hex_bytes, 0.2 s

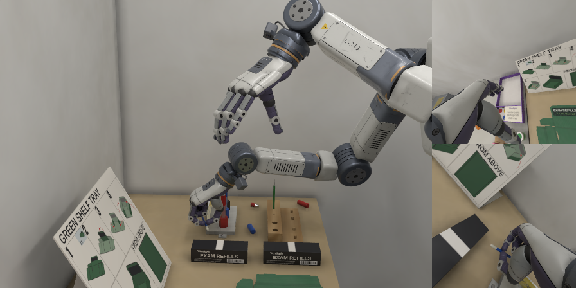R -34 665 1521, -2 99 12, -99 0 -12, 0, tips 18 36 106, 20 52 108, 6 44 65, -10 43 57, -22 41 52. L 59 267 1032, 0 100 0, 92 0 40, 96, tips 15 12 123, 21 -106 124, 4 -106 125, -13 -107 122, -28 -104 102. Base. Camera 718, 0 27 96, 100 0 0

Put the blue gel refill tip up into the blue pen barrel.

7E47FC6F480380081BFFF800800800800800800800800800800800800800800800800800800800800800000800800800800800800800800800800800800800800800800800800
